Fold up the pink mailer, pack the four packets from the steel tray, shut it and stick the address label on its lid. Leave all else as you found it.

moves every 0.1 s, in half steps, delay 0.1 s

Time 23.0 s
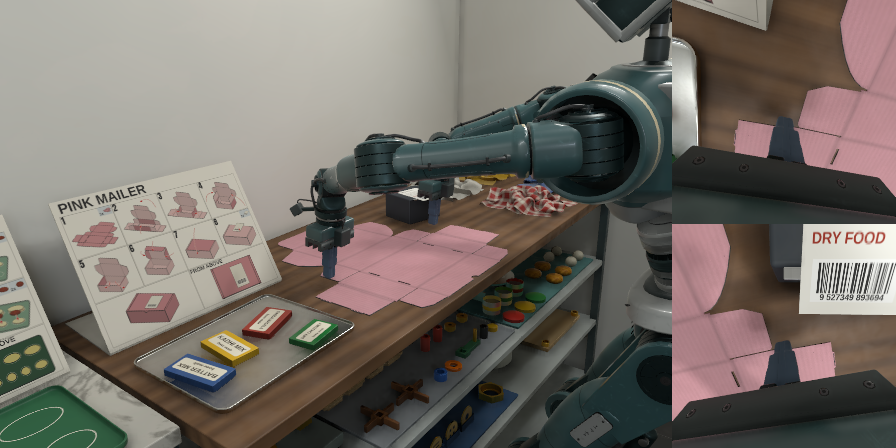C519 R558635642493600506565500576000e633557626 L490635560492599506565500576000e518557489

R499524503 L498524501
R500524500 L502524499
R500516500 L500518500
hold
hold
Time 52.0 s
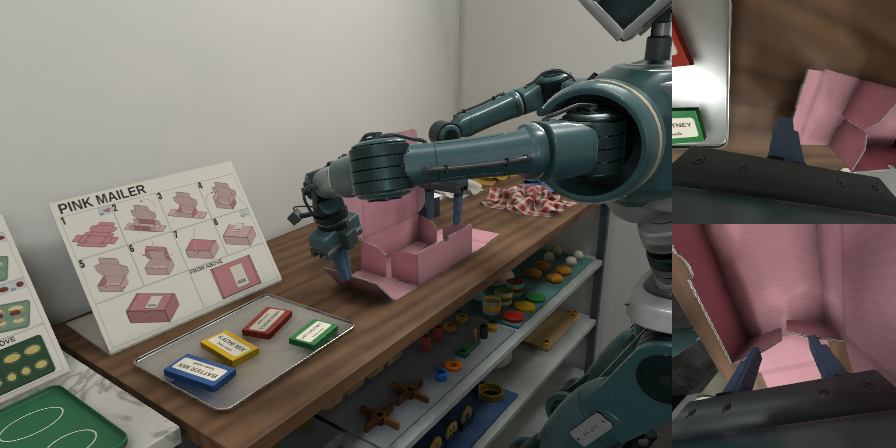C519 R561622608500600500423500564066e631546626 L501626537516597519563475574000e515551458

L469514465486502511500
L464546461482500516500e500500507
L476566473480500517500e498508523
L489562490483500515500e497512533
L502546503487500510500
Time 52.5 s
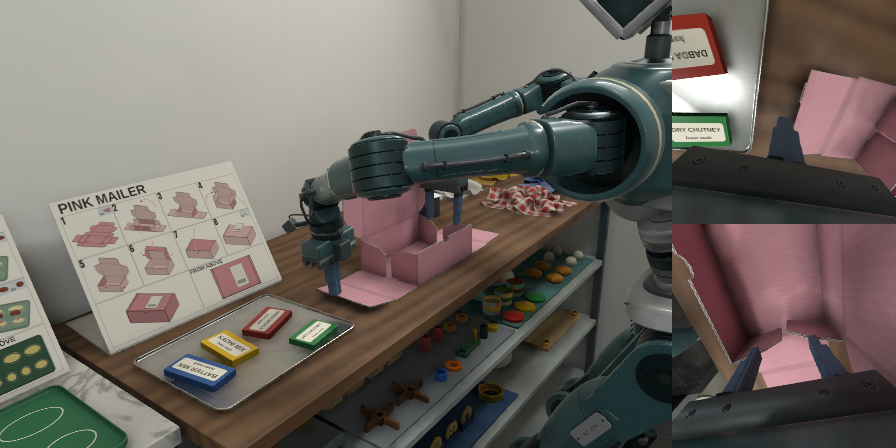C519 R561622608500600500423500564066e631546626 L495633529506600507565491575000e515551460

L506526510493500507500
L513514518496500505500
L519504523498500501500
L514492519504500495500
L508482514511500488500
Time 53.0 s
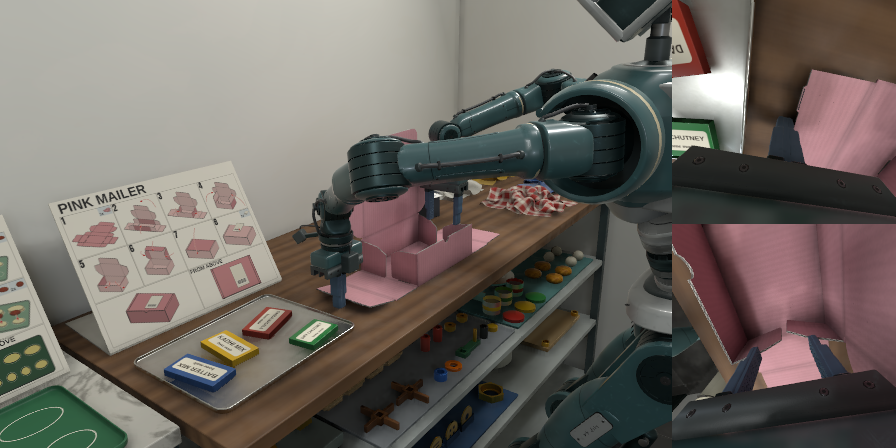C519 R561622608500600500423500564066e631546626 L497640532500600500565500576000e514553466

L508474514518500484500
L508472514522500482500
L509470515523500481500
L511470517523500481500
L513472518520500483500
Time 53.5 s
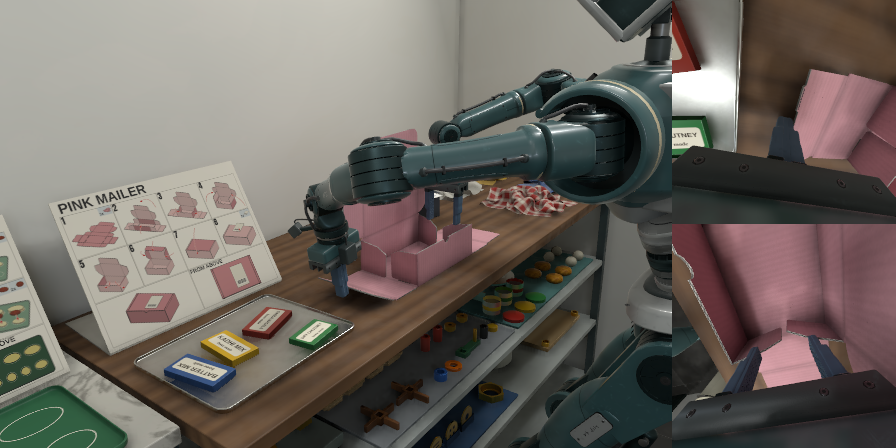C519 R561622608500600500423500564066e631546626 L499633534513598514564481574000e515553460

L514476519514500489500
L515482521502500499500
L514488519493500507500
L510494515
L504500507497500502500
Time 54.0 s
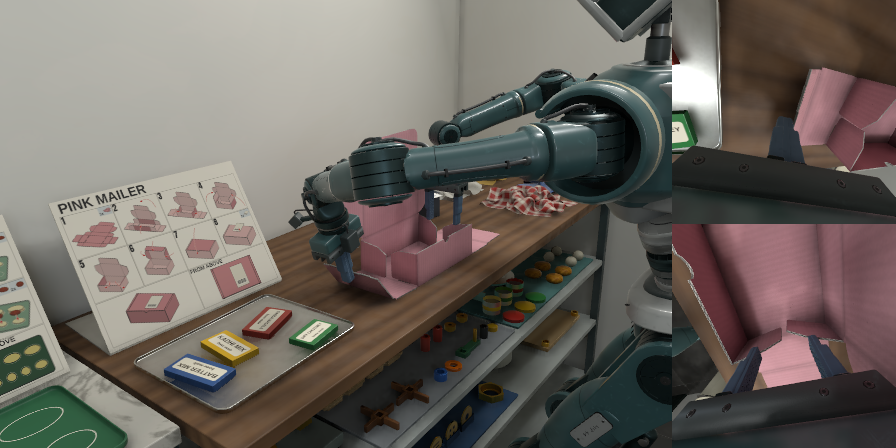C519 R561622608500600500423500564066e631546626 L502627538518596521563473573000e515552459

hold
hold
L508498514492500505515e497484521
Re500506500 L516490525487500510530
L523478533e497480533
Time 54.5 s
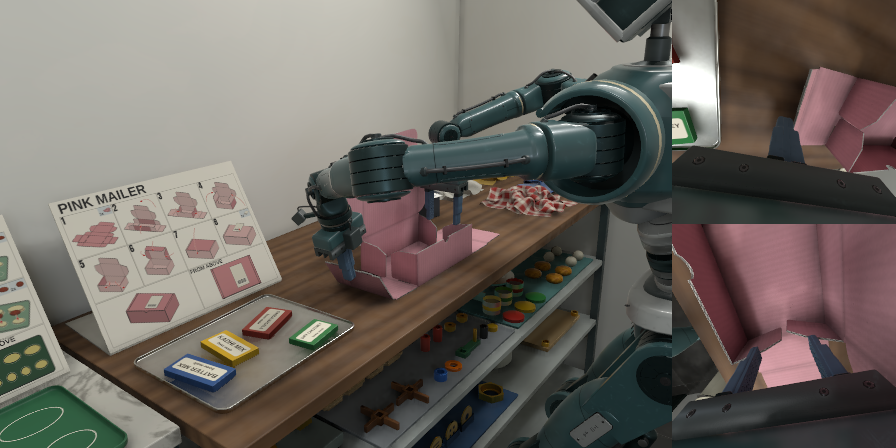C519 R561622608500600500423500564066e631546626 L503627539515597518563476574000e515551461

L526472534502500499538
L531472539513500487500
L536474546523500481535
L536488546527500476500
L533500541529500475532
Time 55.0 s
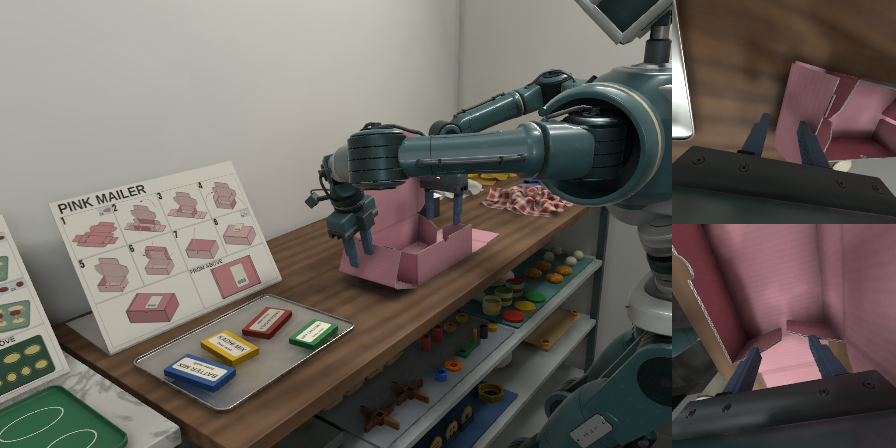C519 R561622608500600500423500564067e631546626 L511620548519596522562470572043e514549465

L527512533529500475500
L519518523527500476518
L517520520523500481500
L519516523517500485491
L525508532506500494500e500504519
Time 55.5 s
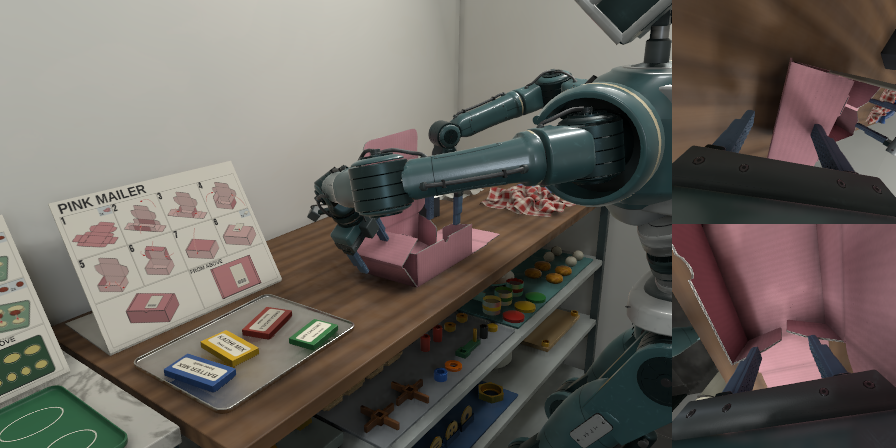C519 R561622608500600500423500564066e631546626 L518622556538581544553442562079e515558461

L530500538497500502485
L530492538489500509500
L529494536483500515489
L526496534479500520500
L520504528478498525495
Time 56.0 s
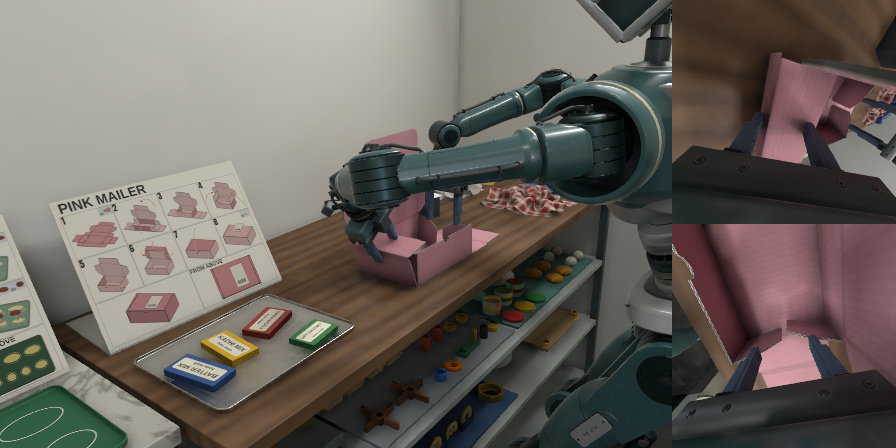C519 R561622608500600500423500564066e631546626 L525621564536584542554445563052e515556469

L509518518480496529500
L499530510483494534494
L493540504484494536500
L493546507487496536490e509480549
L490544504488496538500
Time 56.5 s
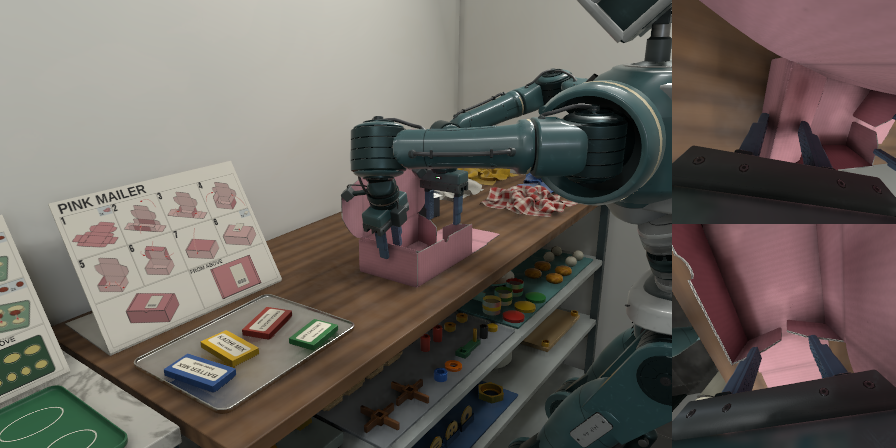C519 R561622608500600500424500564067e631546626 L527625568509596527563473573042e515548482

R506524499500500500500 L490540504491498539490
L487534498493498538500
L486526497494500539493
R504524500 L482520490491500539500
L481516488488502538500
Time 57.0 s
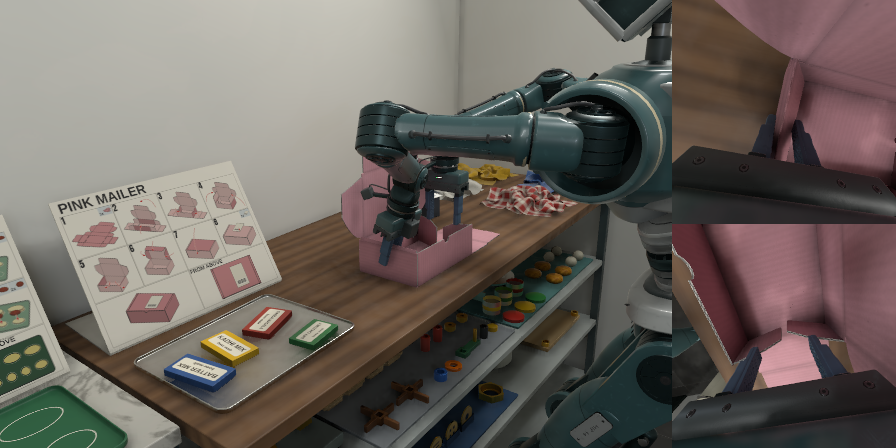C519 R562622608499600500424500565067e631546626 L524631567475595519566502575023e518544493

L483514487488502538500
L484514486488502538500
L485514488488504533510
L489514490489504528506e511526526
L490522492493500519500e506532517
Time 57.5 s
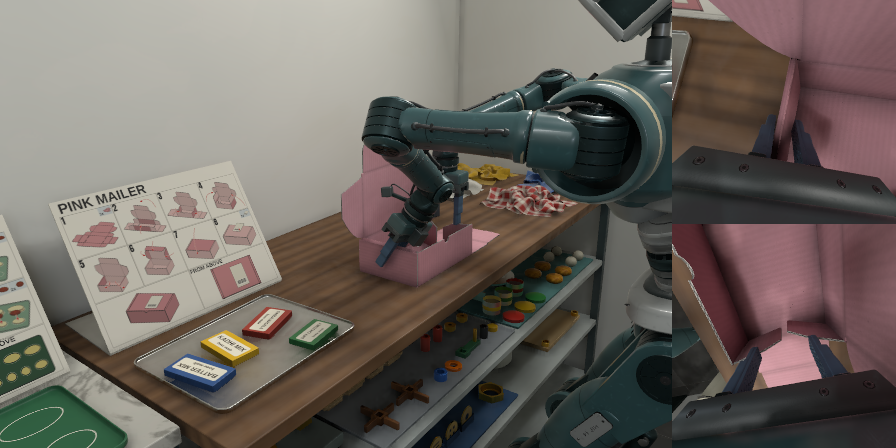C519 R562622608499600499424500565067e631546626 L522632565448584515564527572028e522543502

L494526494e505526511
L493530493495498503500e503520505
L494536494e502522503
L494540494
L494540494497498499497
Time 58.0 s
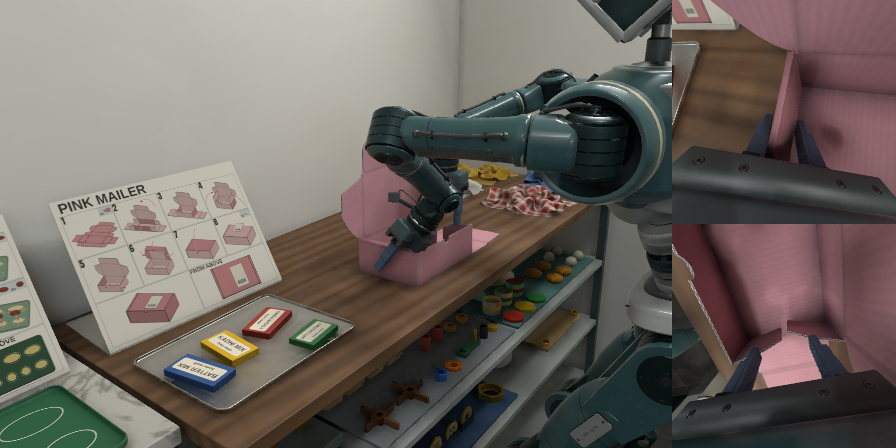C519 R562622608499600500424500565067e631546626 L521634565441580514562533571032e523548504

L495540496
L495538496498500501500
hold
L495536496499500503503
hold
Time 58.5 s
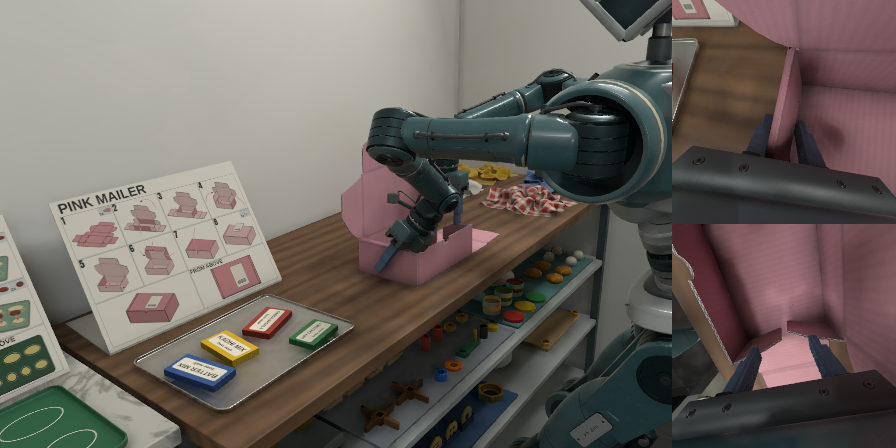C519 R562622608499600500424500565066e631546626 L521635565442580513562533571032e523548504

hold
L493532497
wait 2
L493510497
L493492497500500504490
L492486498
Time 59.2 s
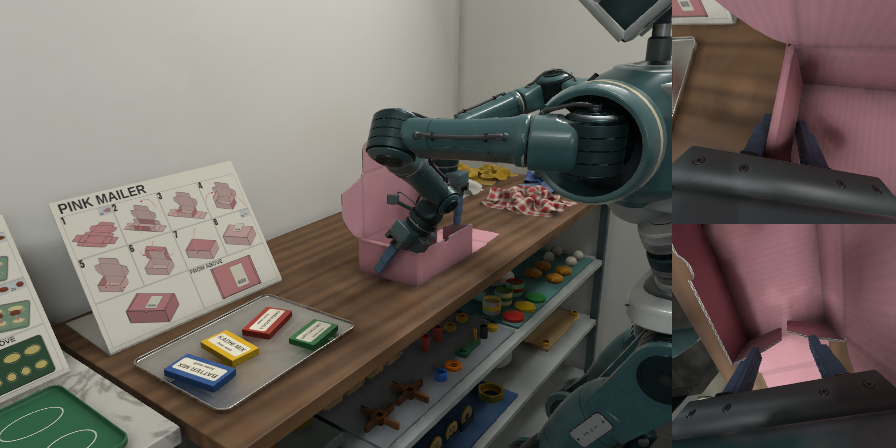C519 R562622608499600499424500565067e631546626 L521635565443581512562533571035e523548504

L493490500503500505493
L494504499
L494518499
L494524499
L496530498e506514510
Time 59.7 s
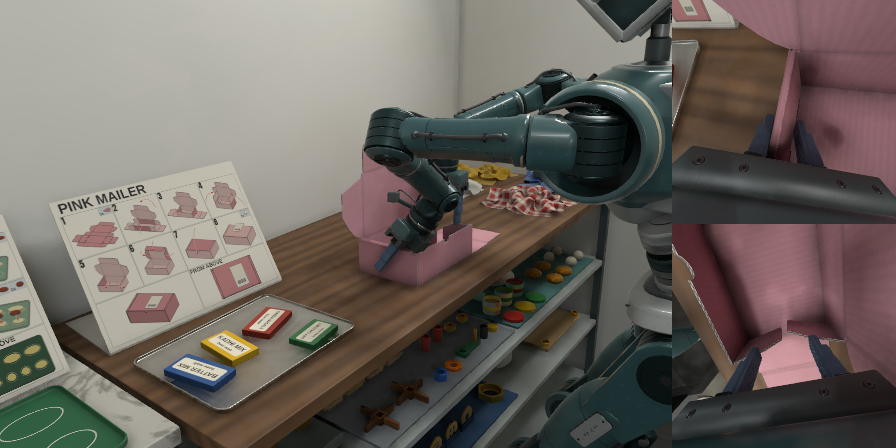C519 R562622608500600500424500565067e631546626 L521634564442580514562533571029e522548503

L496538498e506516513
L496544498
hold
hold
hold
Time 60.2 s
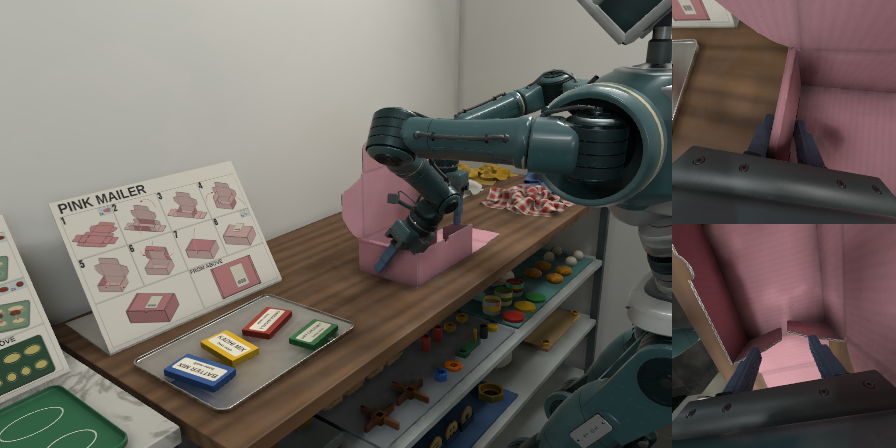C519 R562622608499600500424500565066e631547626 L521635564442580514562533571030e523548504

L496540498498498504504
hold
hold
hold
hold
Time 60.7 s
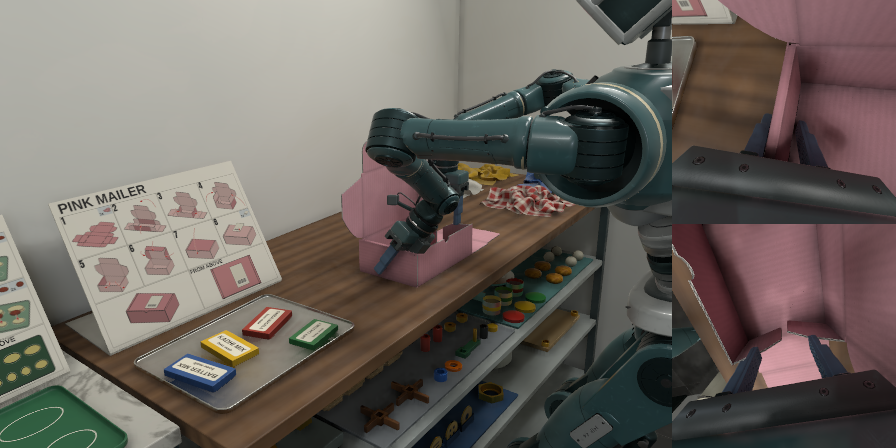C519 R562622608499600500424500565067e632547626 L521636564443581513563533571035e523549504

L494532499
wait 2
R510502505501502497500 L496510500506500501500
R515484512501504497460 L495492503511500495496
R521478522500514500460 L495486503517498494500
R524478527501526502460 L498490504518498491495
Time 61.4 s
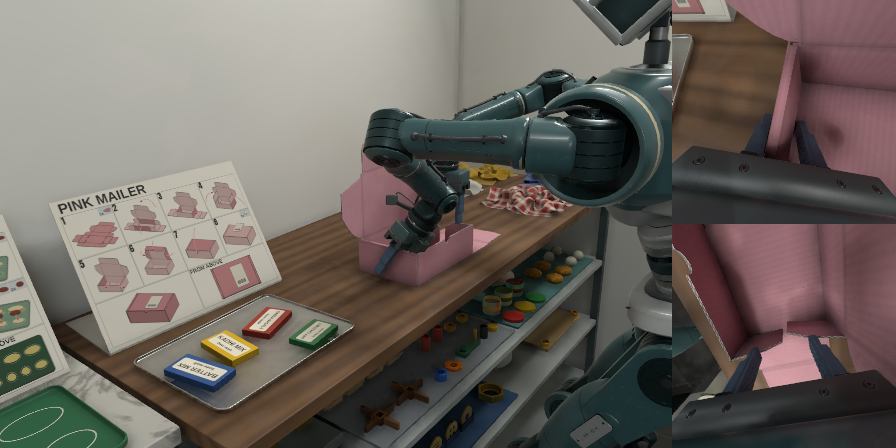C519 R563621609501600499425501566062e633546627 L521635565445582514563530571032e522548502

R530490533501534502460 L501502502513500494500
R529500536500538500460 L500514500505502497497
R532506537500540500465 L499520498500500500500
R531508535500540500500e530498510 L499520498
R530512533500540500500e529496508 L500520500
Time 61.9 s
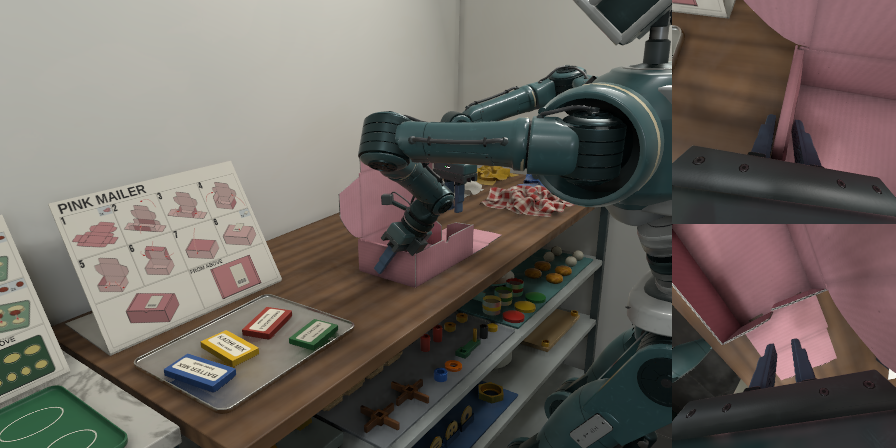C519 R570618617500600500447500585017e642545630 L521635565449583521564521574024e520549497

R527516533499540498500
R526520531499540498500
R525522532500542500500
R526524531502542499500
R525524529500540500500
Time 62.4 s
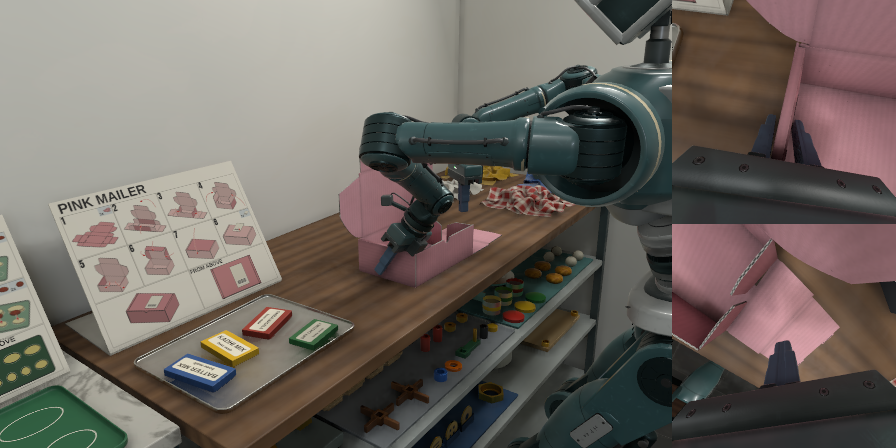C519 R578621626500600500481500598000e650545632 L521636565450584521564520574024e520549498

R523524530500540500500
R523526530500540500500
R523524530499540498500e514504500
R523524530499538498500
R523524530500540500500
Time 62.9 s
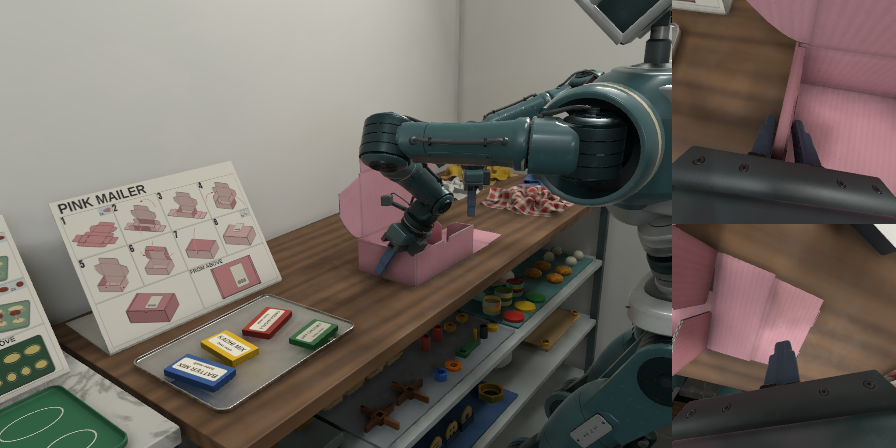C519 R584627633500600500517500598000e655548633 L521636565450584521565520574024e520549498

R525524529500540500500
R525524529500540500500
R523524530500540500500
R523524530500540500500
R521524527502538499500
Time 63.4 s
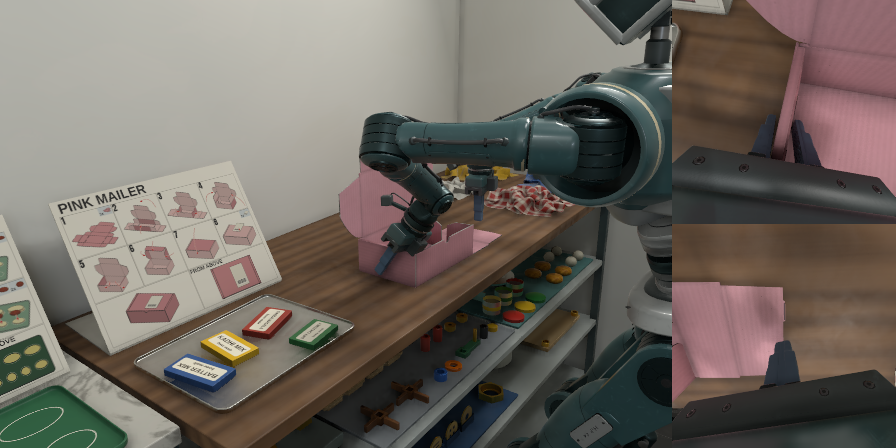C519 R591633640500600500551500586000e660550634 L521636565450584521565520574024e520549498

R512526516502524499500
R503528505
R499528498e490504499
R497524499
R497516499
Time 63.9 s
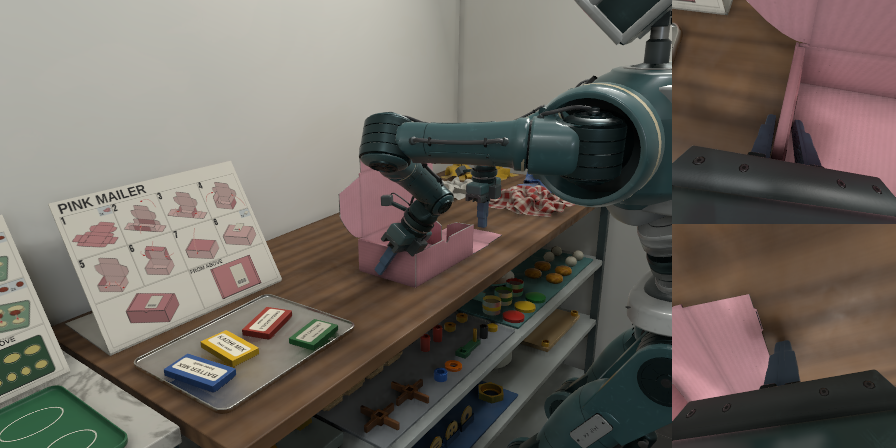C519 R594640644500600500566500575000e661553634 L521636565450584521565520574024e520549498

R498512501
hold
hold
R499508491500502500500
R497504480500504500500
R488502470497504499500
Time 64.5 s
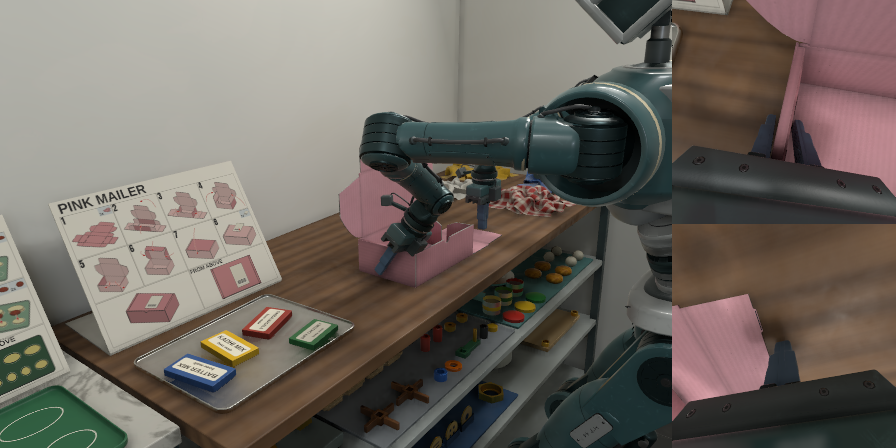C519 R594640643500600501567499574000e661552634 L521636565450584521565520574024e520549498

R480502468
R483502480
R487500487
R486490485491498508500
R485478483485498514500
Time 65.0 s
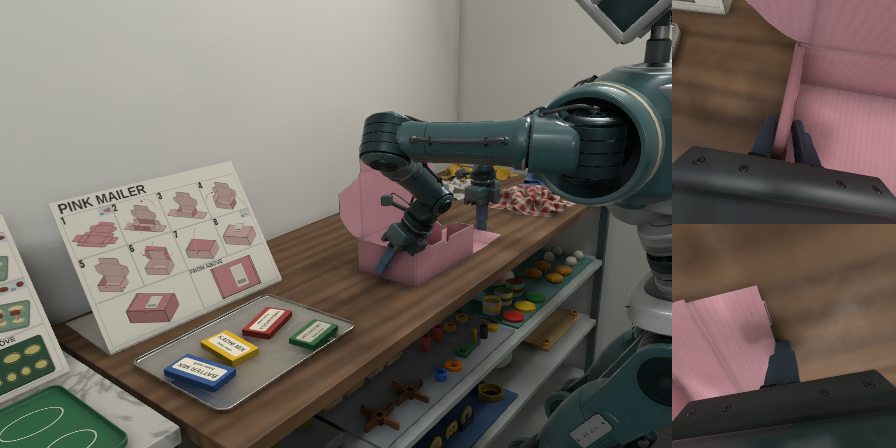C519 R593640640501600501568498573000e659552634 L521636565450584521565520573025e520549497

R483470484481498519500
R481468481476498522500
R480468479474500523500
R476470477474500523500
R474474474479498520500
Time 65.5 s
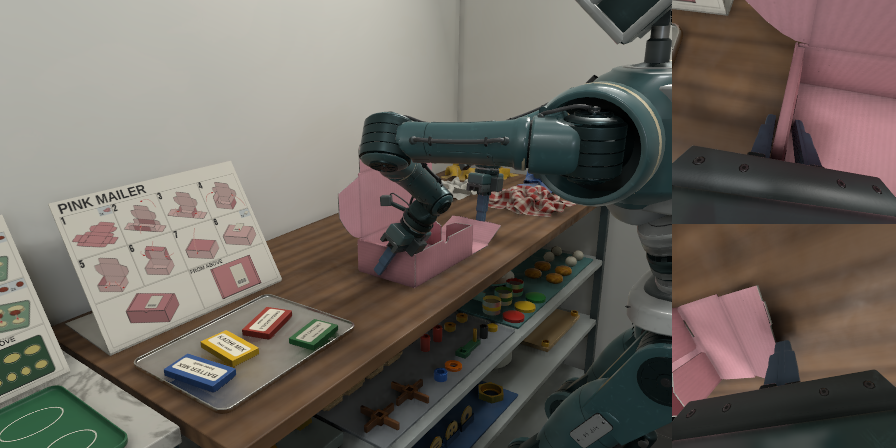C519 R591632638486598485567521571000e667552634 L521636565450584521565520573025e520549497

R473478472485498514500
R475486471495498503500
R476494473504498495500 L501516502
R480502479506498494500
hold
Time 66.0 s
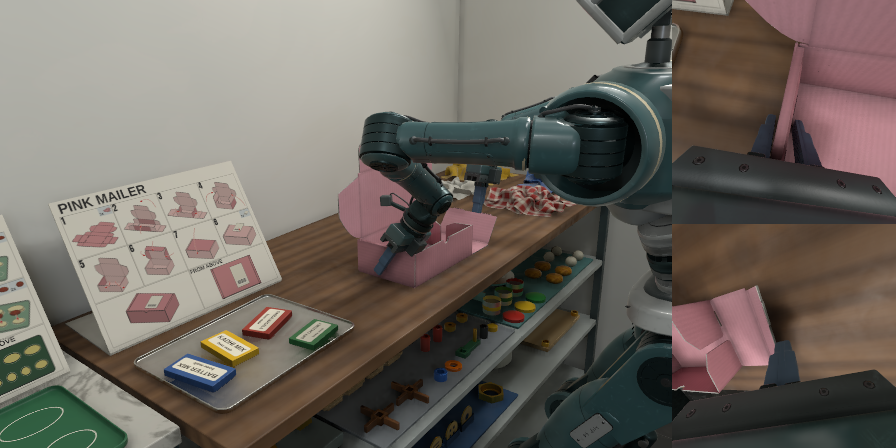C519 R587626633482596481565526571000e668551634 L521636565450584521565520574025e520549497

hold
hold
R486498490506500494515e479484501
R476492480511500488530
R468480471
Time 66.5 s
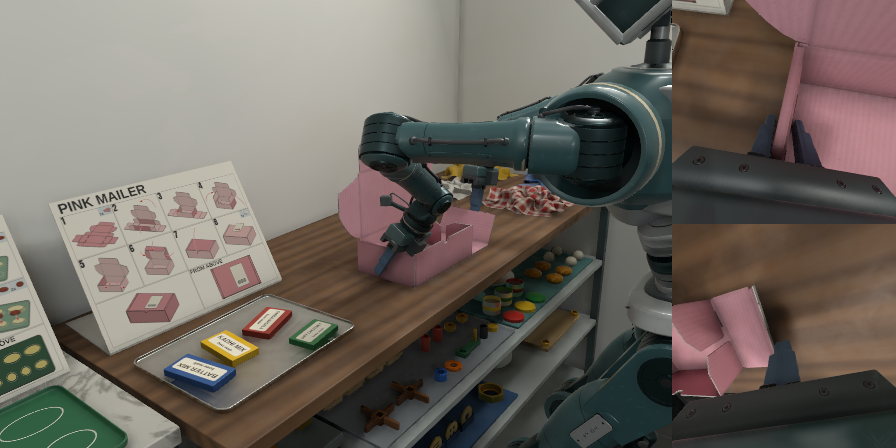C519 R585626631485598484566522572003e665550634 L521636565450584521565520574025e520549497

R468472468498500501538
R463468464487500513500
R459474460478500521535
R459486460473500524500
R462500462471500525532
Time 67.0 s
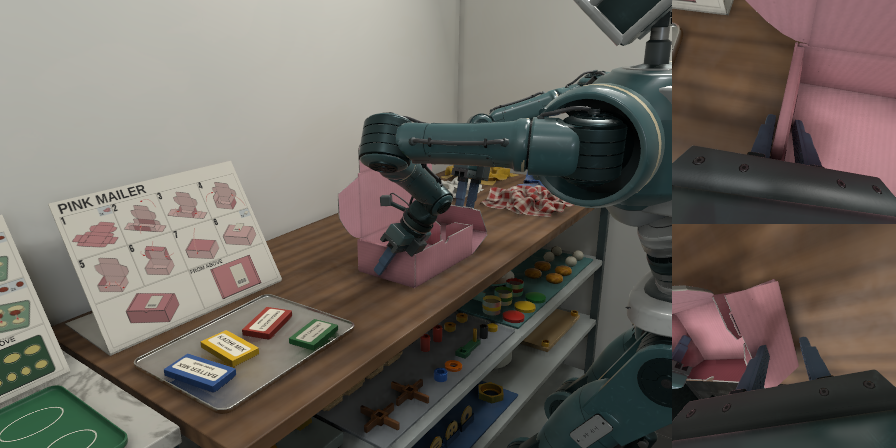C519 R576620622478595476564532570048e661549634 L521636565450584521565520574025e520549497

R470512471472500527500
R480518479474500526518
R482518483478502521500
R477516479483502515491
R470508471493500507500e480506498
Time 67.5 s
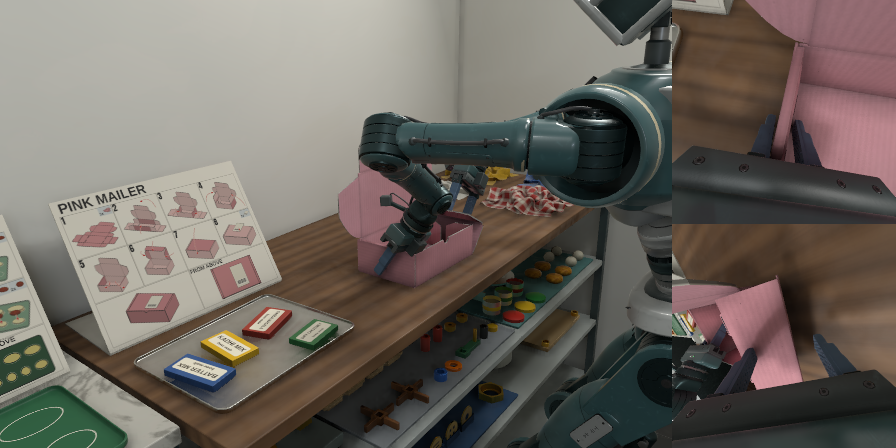C519 R570622615459580456554560559080e664557634 L521636565450584521565520574025e520549497

R467500466503500498481
R467492466513500490500
R468494468517500485489
R472498470522500482500
R476504477526502481495
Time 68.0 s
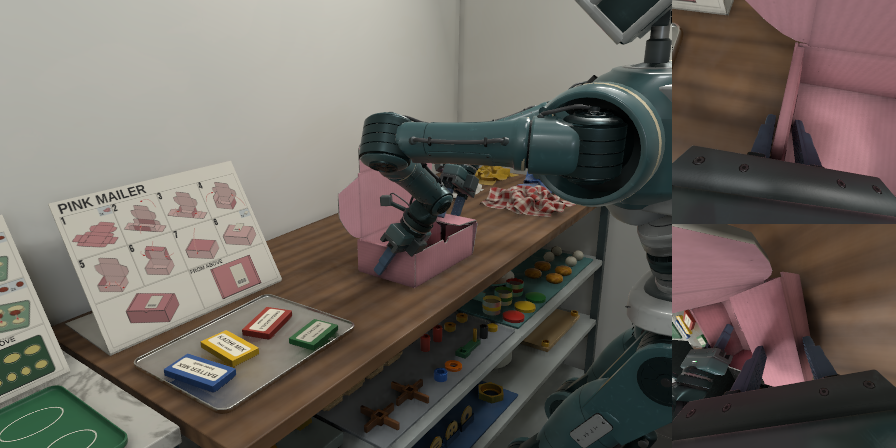C519 R562621607464585461557553563052e656555633 L521636565450584521565520574025e520549497

R485518491532504483500
R491530501535506485493
R493542504537506491500e451474486
R492548503538506493490e450484484
R495548508537504496500e454490484
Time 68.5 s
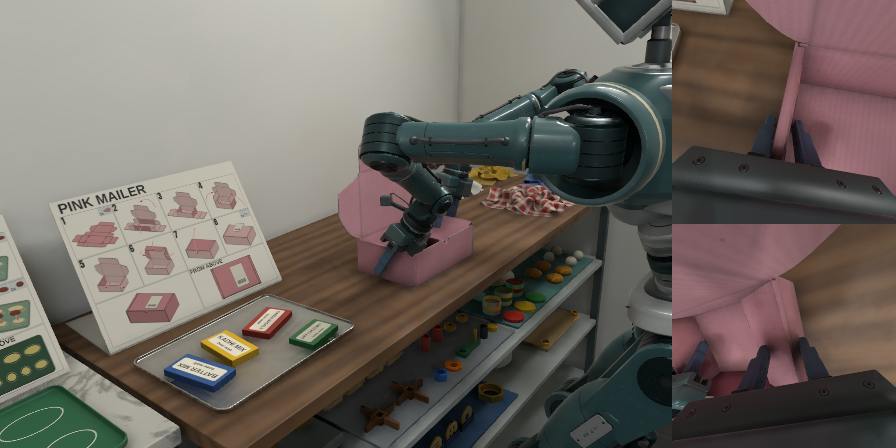C519 R560625606475597492566523572038e642547630 L521636565450584521565520574025e520549497

R494542506537502498490
R499536510537500498500
R500526512537500498490
R506522517537498496500
R508518516537498496490
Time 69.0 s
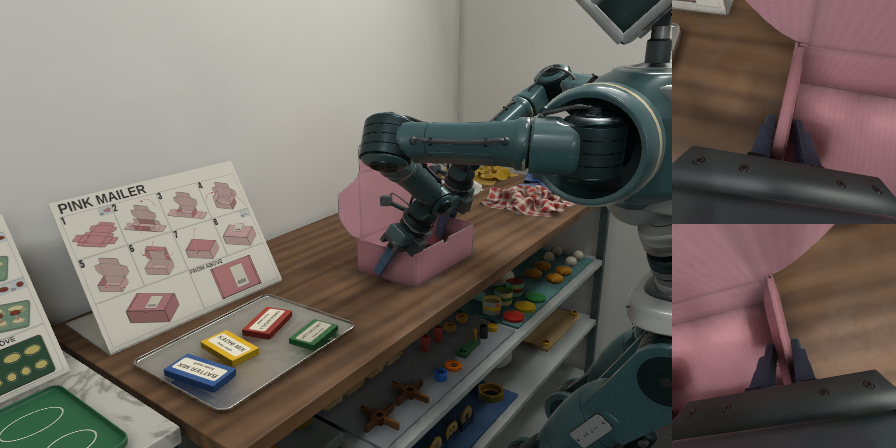C519 R561631609479594527567494574021e631543626 L521636565450584521565520574025e520549497

R510516515538498493500
R507516512529500494504
hold
hold
R498502501500500500500 L498502501500500500500
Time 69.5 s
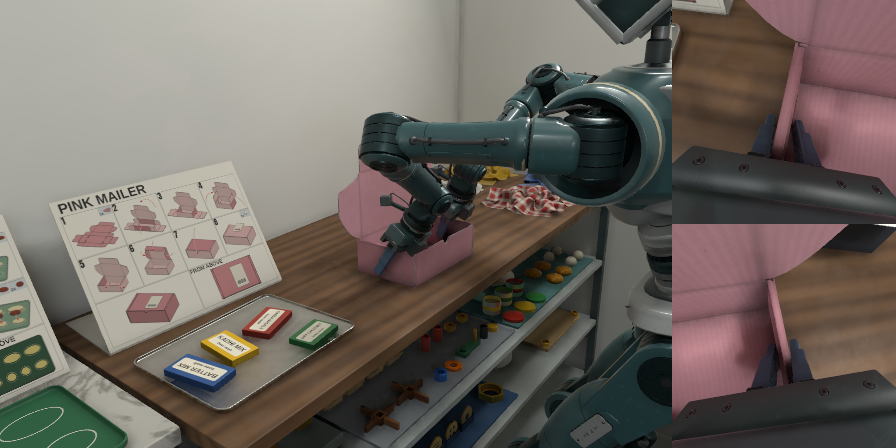C519 R561631611479588544565479573018e625543623 L521636565450584521565520574025e520549497

hold
R499502503
hold
hold
R508510505511502495497 L501512502500500504500
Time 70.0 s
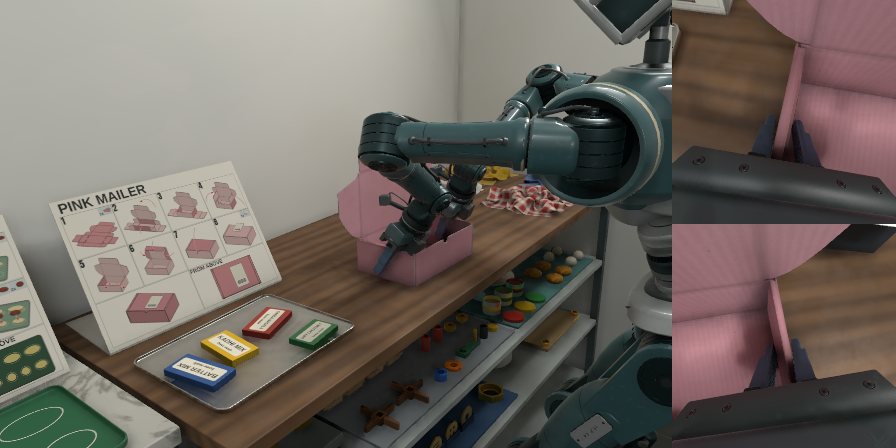C519 R561631611478588543565480574022e626543623 L521635565450584521565520574024e519549497

R511518507519502493500 L503520501501500506500
R511520507524500492503e473522484
R510522505523498495506e482534490
R508526505517498497500e486534492
R503524505508500497497
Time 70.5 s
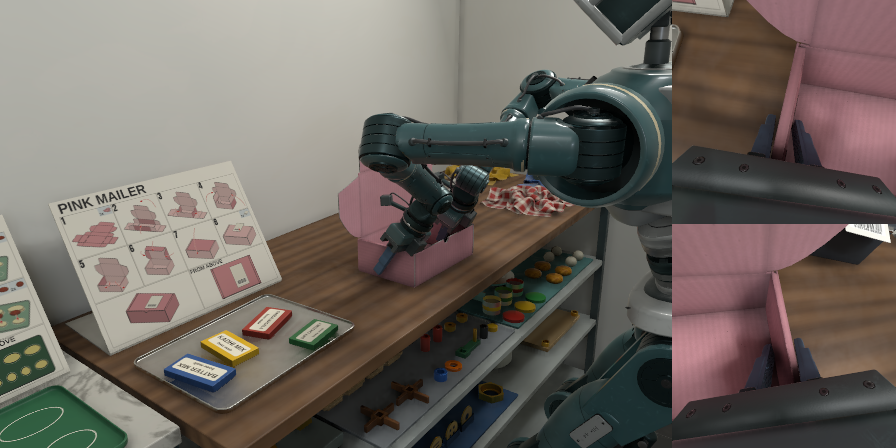C519 R562633611480580556563467570030e621546620 L521636565449584521565521574025e520549497

R502532503
R502538503
R504544502501502497507
R504548502
hold
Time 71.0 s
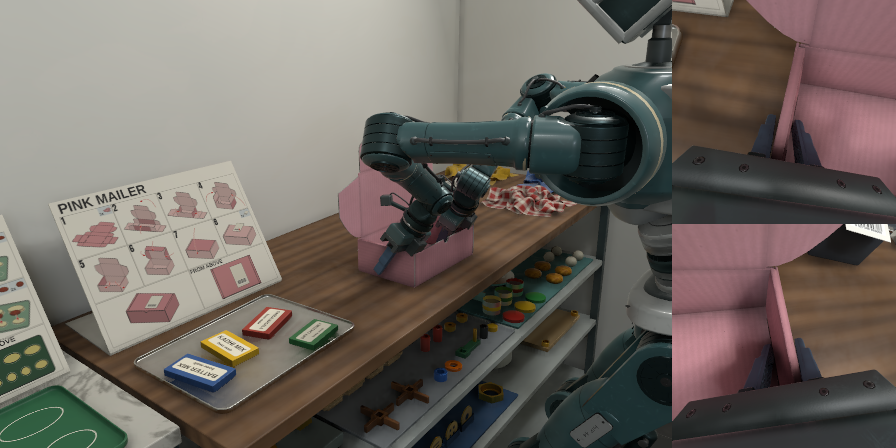C519 R563635612480580557563466570031e621548620 L521635565449584521565520574024e520549498

R501544502
hold
R501542502503498501510
hold
hold
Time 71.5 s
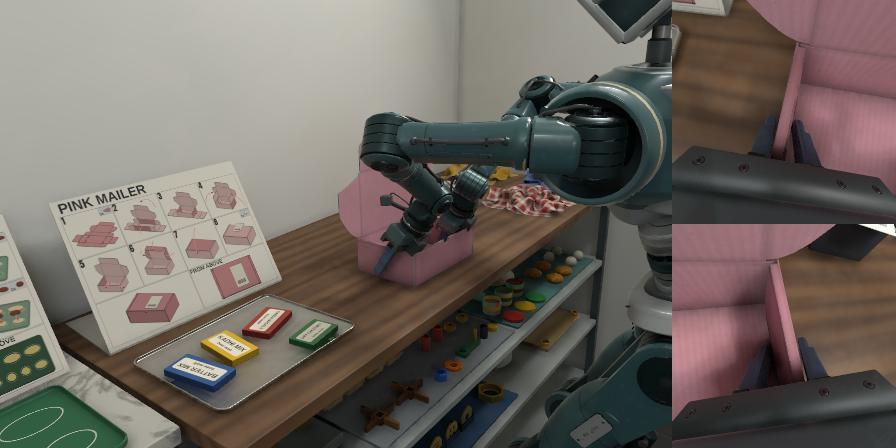C519 R563636612482581556563465570041e621549620 L521636565450584521565520573024e520549498

R498534501504500502500
hold
R498534501502500503493
hold
hold
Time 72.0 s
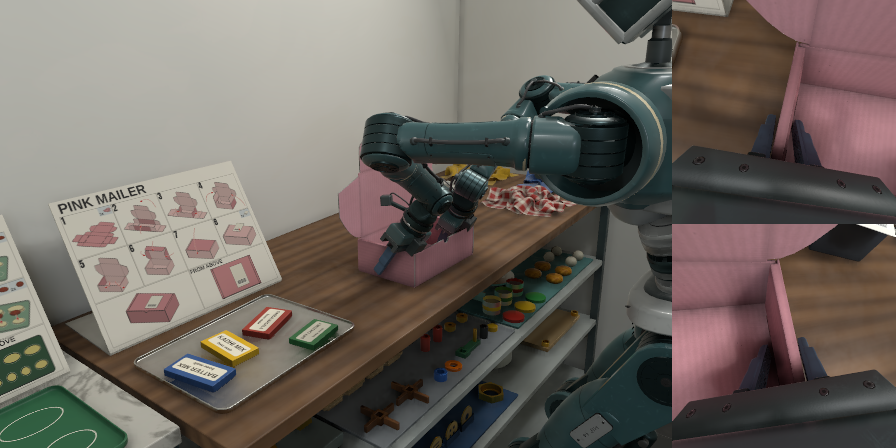C519 R563636611482581556563465570037e620549620 L521636565450584521565520573024e520549498

hold
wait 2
R500514504493500511503 L497506499500502504515
R500490504485502521500 L494488501500504504500
R500456504488502519500 L492452503503504505500
R500424504e532450518 L491416501503502505500e496444482
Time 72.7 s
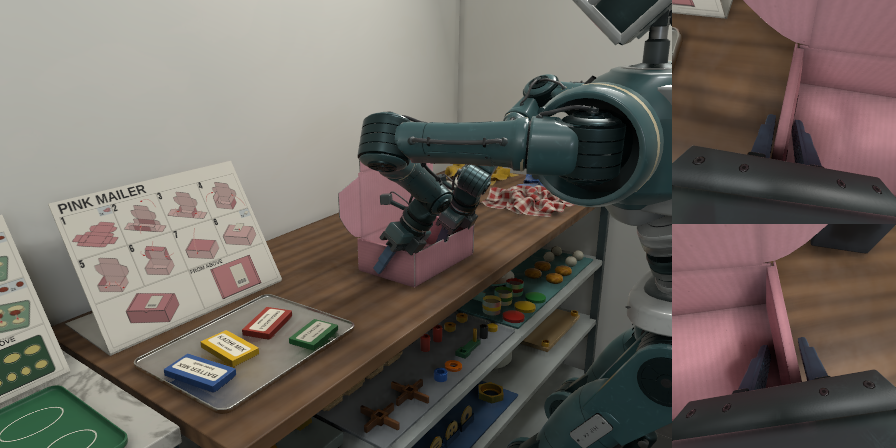C519 R563634612477583550566475571040e624549622 L520634565450584521566521572024e520549497

R501412502500498504500e525440510 L496398498
R507420507498498501500e530448510 L491404489500500500540
R516430514493490500500e550450516 L472424470500500496540
R525438517486480497500e573456523 L452450445500500493536
R535448523482474494500e595470528 L437484429499500491500
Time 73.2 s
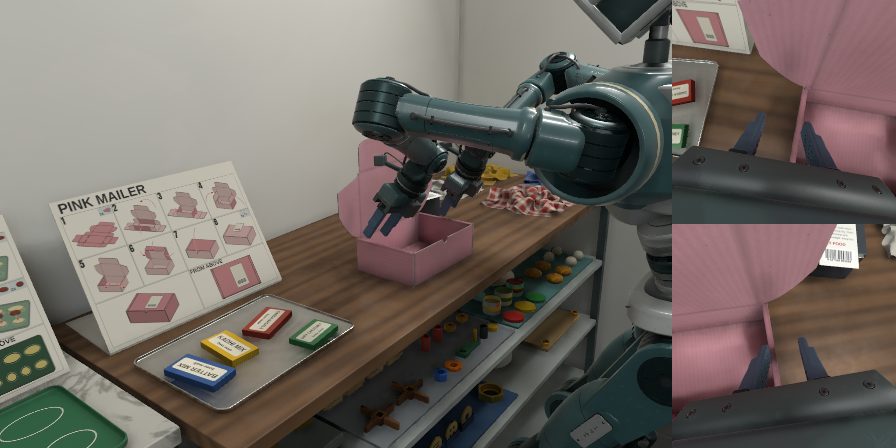C519 R565614614472585545563480575040e634536626 L516611561450584523567520572054e518534488

R541456529480472494500e606482526 L430508421499500491500
R545460531478470495500e606490519 L427518416499500491500
R543462527478470495500e599492511 L429518417500500493500
R539464528480470494500 L428518415500500493500e506532395
R532466529481468493500 L428518415499500491500
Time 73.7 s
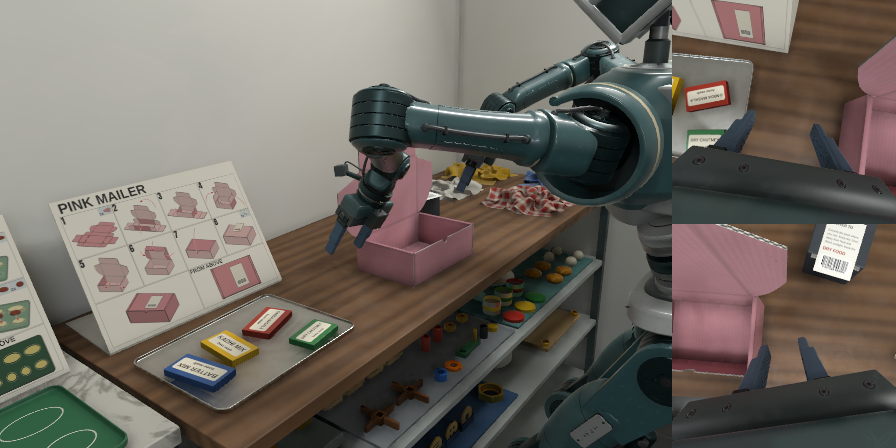C519 R576602621468592521540493591040e660531632 L498613541457587523568514572077e516534462

R524470527488466496500 L427520413499500491500
R517472527495464496500 L429518417500500493500
R511476526500462496500 L428518415499500491500
R506478525502462496500 L428516415499500491500
R506482525502462496500 L428516415499500491500
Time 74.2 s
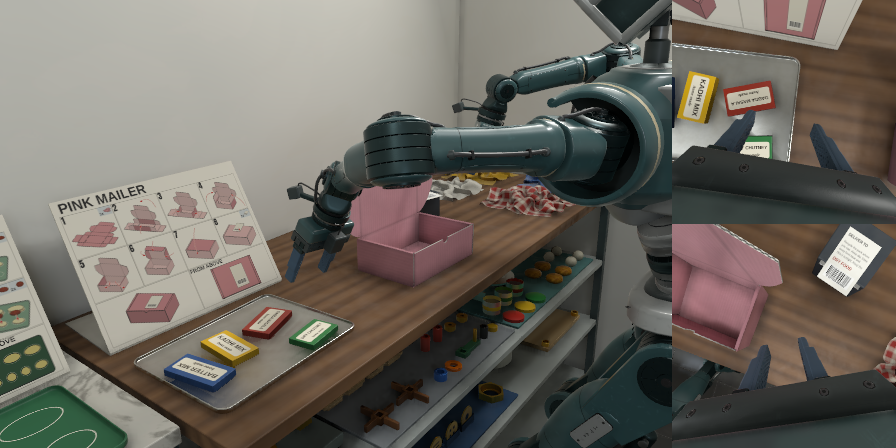C519 R581594627469595504509499600040e672532632 L480617519464590524569509571077e520541440

R504482526500462496500 L429518417499500491500
R503482524500462496500 L430518418500500493500
R503482524502462496500e493494500 L430518418500500493500
R503480524502462496500 L428518418499500491500
R504478526500464496500 L431520423499500491500
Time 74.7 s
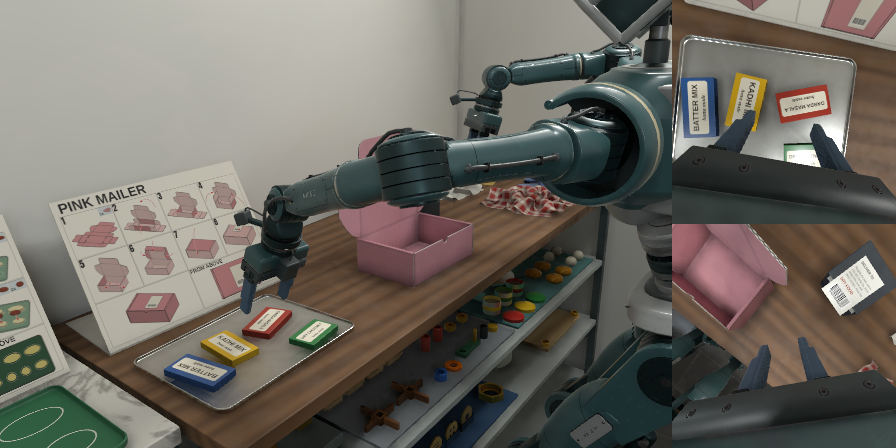C519 R582589634472596494475499597040e673532632 L461621498471593524570503572077e524545432

R504482526500464496500 L448516443501502494500
R504482526501462497500 L469510465501502497500
R505480523501462497500 L486504485
R505482523501466497500
R502488515501478497500 L500500500
